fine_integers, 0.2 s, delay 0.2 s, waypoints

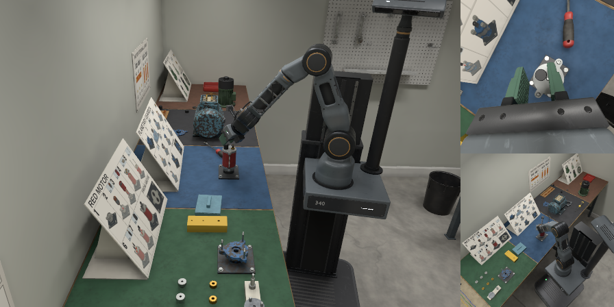R -64 -448 171, -42 -52 -74, -78 63 0, 32. Base. Camera 1385 -215 840, -88 -13 -45, -17 99 4
-6368,-44812,17103,10529,-22136,4090,3216,0,0,0

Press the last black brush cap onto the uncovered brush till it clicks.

1919,-43922,19826,12787,-21021,4937,2916,2,0,2
